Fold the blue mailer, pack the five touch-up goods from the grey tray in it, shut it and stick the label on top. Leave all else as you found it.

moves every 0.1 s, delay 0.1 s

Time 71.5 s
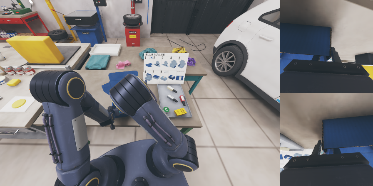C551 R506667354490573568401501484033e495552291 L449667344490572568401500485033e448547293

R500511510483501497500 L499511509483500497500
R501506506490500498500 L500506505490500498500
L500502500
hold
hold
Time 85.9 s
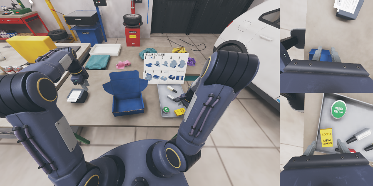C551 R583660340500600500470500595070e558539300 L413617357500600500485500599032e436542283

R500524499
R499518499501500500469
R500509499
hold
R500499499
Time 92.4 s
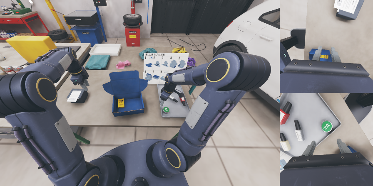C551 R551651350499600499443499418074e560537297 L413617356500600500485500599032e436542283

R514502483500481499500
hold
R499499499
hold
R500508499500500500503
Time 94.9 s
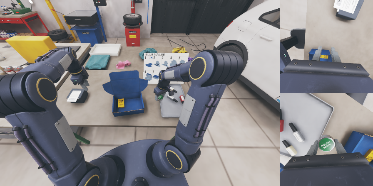C551 R538651360500600499411500455054e551539303 L413617356500600500485500599032e436542283

R438499496501519500500
R436500485501509501500
R436500480500504501500
R436500479500503501500
R437500479500502500500
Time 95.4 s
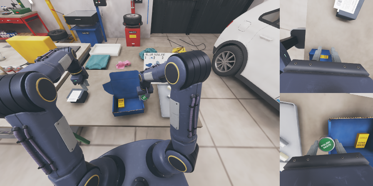C551 R510651358500600500402500479054e533540303 L413617356500600500485500599032e436542283

R437500479500502500500
R437500479500503500500e461509491
R435501479500503501500e459511490
R435501479500503501500
R449500483
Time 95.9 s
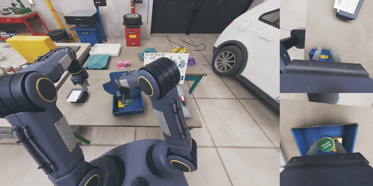C551 R474651346500600500401500484054e514544298 L413617356500600500485500599032e436542283

R472499490
R493499497
hold
hold
hold
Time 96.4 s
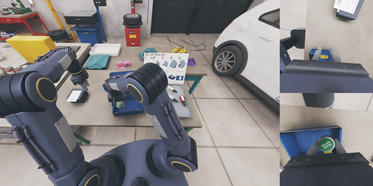C551 R464652343500600500401500485054e507546296 L413617356500600500485500599032e436542283

hold
R502499500
hold
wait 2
R501519502
R501539504
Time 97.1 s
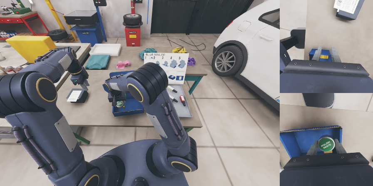C551 R464652343500600500401500485054e507546296 L413617356500600500485500599032e436542283

R502548503
R501541501
R501533499
R501523499500500500515
R501513499500500500506
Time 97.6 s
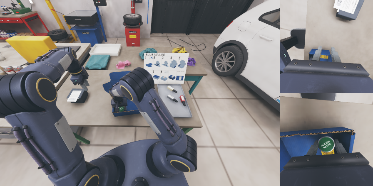C551 R464673345500600500401500485055e500556304 L413617356500600500485500599032e436542283

hold
hold
hold
R501499499
R501496499
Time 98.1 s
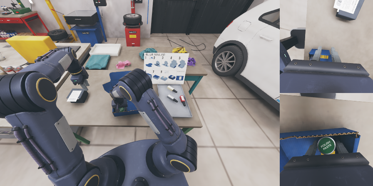C551 R464675345500600500401500485061e498558305 L413617356500600500485500599032e436542283

R501481499
R501462500
R503446500
R508441501
R527451507500499500500
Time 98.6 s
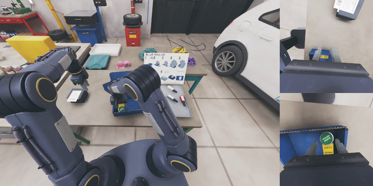C551 R465659345500600500401500485061e504551301 L413617356500600500485500599032e436542283

R548468514500498500500
R562487519500497500500
R566496520500496499500
R568501520500496499500e533494509
R568501519500496500485e533496509
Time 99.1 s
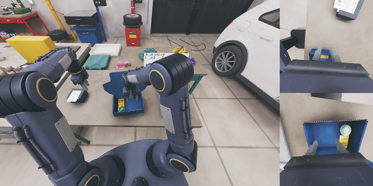C551 R487648352500600500402500481061e522541300 L413617356500600500485500599032e436542283

R568501519500496500500
R568500520500496499500
R568501520500496499500
R567501519500494500500
R567502518500489500500
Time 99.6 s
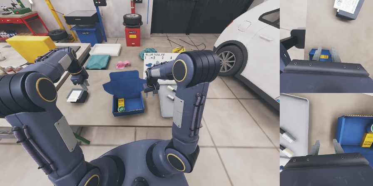C551 R521648363500600500403500474046e539540304 L413617356500600500485500599032e436542283

R568502518500483500500
R566504517500477499500
R566504516501473499500
R566505516501471500500
R564504515501472500500
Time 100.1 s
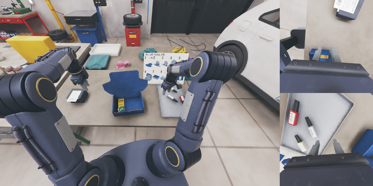C551 R555650372500600499417500445046e556544310 L413617356500600500485500599032e436542283

R541503509500482500500
hold
R500499499
hold
R499502499501500499503
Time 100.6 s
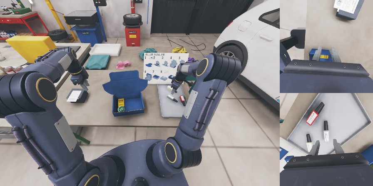C551 R573652376500600500434499425046e564548313 L413617356500600500485500599032e436542283

R498520500501501499500
R497538500500503500500e494515521
R498543499500503500495
R499538499
R499530499501501500500
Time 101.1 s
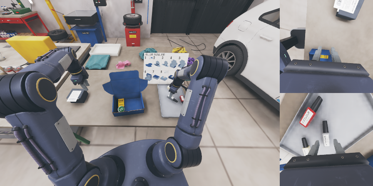C551 R572666376501600500432500427049e562552319 L413617356500600500485500599032e436542283

R499525499501501500469
R500515499
R500506499500500500500
hold
R500498499
R500483499
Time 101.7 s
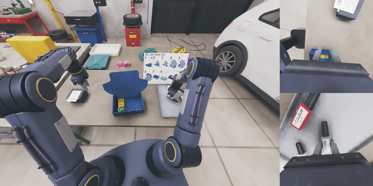C551 R572674377500600500431501427027e563558325 L413617356500600500485500599032e436542283

R498465498
R492449496500503500500
R482447493500509500500
R463460488500517500500
R446479482500524500500
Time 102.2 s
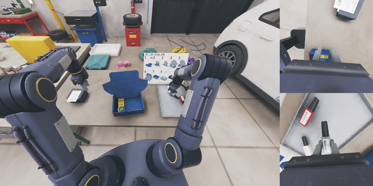C551 R570660376500600501429501430027e561548315 L413617356500600500485500599032e436542283

R435490479500529500500
R435493480500529500500e465490488
R435495482500525501500e463493491
R435497485500519501500e464497494
R434499488499512500500
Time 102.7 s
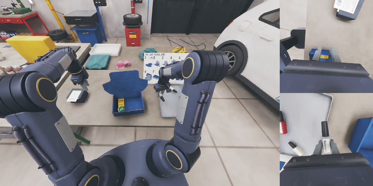C551 R539651367501600501405501470027e546541307 L413617356500600500485500599032e436542283

R434501490499506500500
R434501493500503501500
R434501493501502501500
R434501493500502500500
R434501493500502500500
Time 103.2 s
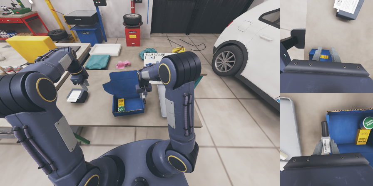C551 R505651362501600501402501482027e528543305 L413617356500600500485500599032e436542283

R432501493500502501500
R439501493
R461500495500501501500
R485500498
hold
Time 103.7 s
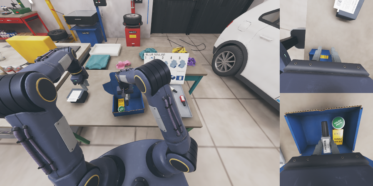C551 R475652359501600500401501485027e511549305 L413617356500600500485500599032e436542283

hold
hold
hold
R502519500
R503538500
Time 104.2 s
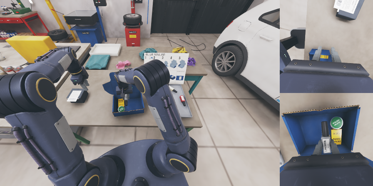C551 R474652359500600500401500486027e511549305 L413617356500600500485500599032e436542283

R503546500
R502539501
R501531500
R501522499500500500514
R501512499500500500506
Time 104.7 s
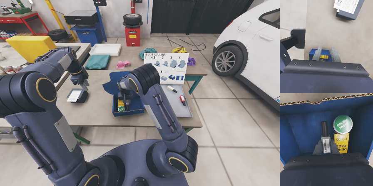C551 R475671360500600500401500485027e505558312 L413617356500600500485500599032e436542283

R501504499
hold
R500497499
R500482499501500500500
R499467497502500500500e505483484
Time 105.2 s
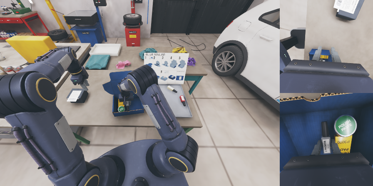C551 R475675359501600500401501485033e504560313 L413617356500600500485500599032e436542283

R496460492505500501500e505476473
R492463485510500502533
R487478476515500502500
R484492468519500502500
R483500463521500502500
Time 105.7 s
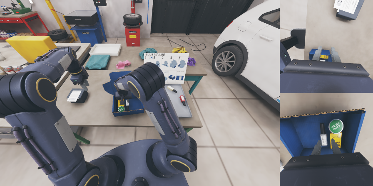C551 R472660356499599510401500486033e506548298 L413617356500600500485500599032e436542283

R485502466520500503500
R490502478513500502500
R497500491505500501500
hold
hold
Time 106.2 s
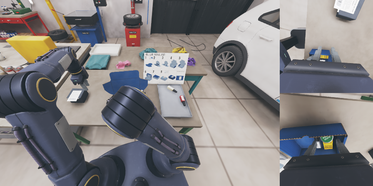C551 R465660342495592538401501486066e496547275 L413617357500600500485500599032e436542284

R500514504
R498528508
R499531510
R499522507500499501480
R500512504
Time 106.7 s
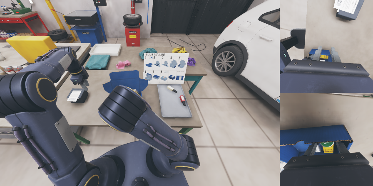C551 R465668344495592538401501486066e491552280 L413617356500600500485500599032e436542283

hold
hold
hold
hold
R502499499499500500500
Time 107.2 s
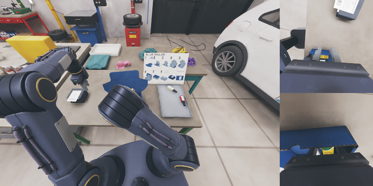C551 R464671346494592538401500485054e490554283 L413617356500600500485500599032e436542283

R502497497496500499500
R502496495493500499500
R501498493487500498500
R500501493481500497500
R500505495478500497500
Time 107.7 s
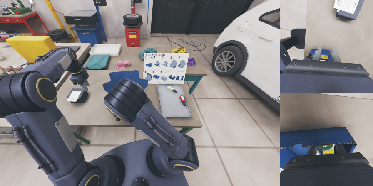C551 R465671344496596528401500485054e494552288 L413617356500600500485500599032e436542283

R501506497479500498500
R501506498485500499500
R501504499493500499514
R501502498498500500508
R501500499
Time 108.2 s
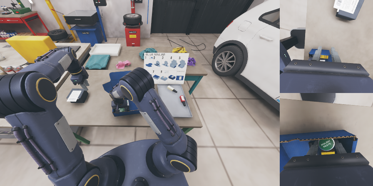C551 R464674342500600500401500485054e499556304 L413617356500600500485500599032e436542283

hold
hold
hold
R501497499
R501482499
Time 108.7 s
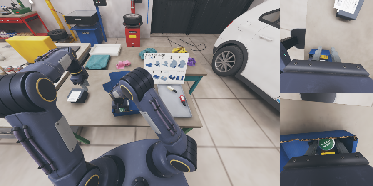C551 R465674343500600500401500485062e500556304 L413617356500600500485500599032e436542283

R501464499
R502449500
R506445501
R524453507500499499500
R543468513500498499500
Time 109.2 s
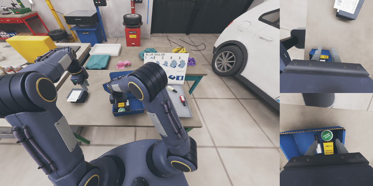C551 R466653343499600500401499485062e507547299 L413617356500600500485500599032e436542283

R558484518500497500500
R562495519500497500500
R564500519500497500500
R563501518500497500500
R564501519500497500500e530497508
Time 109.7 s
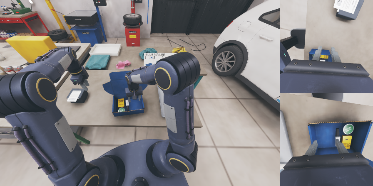C551 R495648352499600500402499480062e526540300 L413617356500600500485500599032e436542283

R563501519500497499500
R563501519500497499500
R563501520500496500484
R562501524500494500500
R559501528500492499500
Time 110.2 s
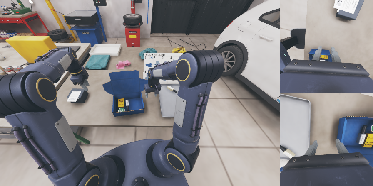C551 R524649362499600499403499475062e542540304 L413617356500600500485500599032e436542283

R555502534501489499500
R550503538501487500500
R548503542500485500500
R549503543500484500500
R548503543501483500500
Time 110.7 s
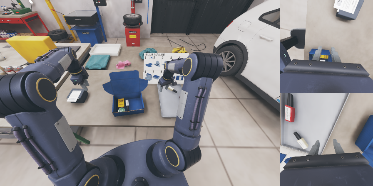C551 R554650383500600499412499453046e552547315 L413617356500600500485500599032e436542283

R547502543501483500500
R547502544501483499500
R545503541501484500500
R529502526501490500500
hold
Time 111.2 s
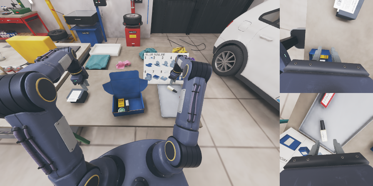C551 R578652404499600499429499430046e562565330 L413617356500600500485500599032e436542282

hold
hold
hold
hold
R499499499
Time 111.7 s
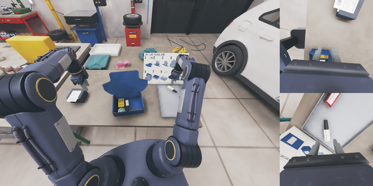C551 R578652405500600500429500429046e564568332 L413617356500600500485500599032e436542282

R498499499
hold
hold
hold
R499519497500500500503
R499539496
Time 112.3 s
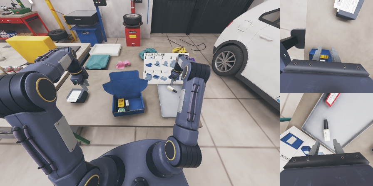C551 R578652405500600500429500429046e563567332 L413617356500600500485500599032e436542283

R500545495
R500537497
R500529498501500499503e497514509
R499525498500500499469e496514509
R499514499500500500500e497510506
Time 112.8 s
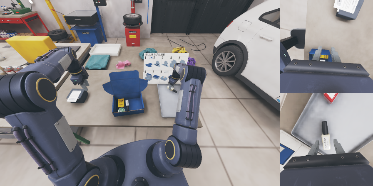C551 R578669404500600500429500429049e564574336 L413617356500600500485500599032e436542282

R500504499
hold
hold
hold
R500496499
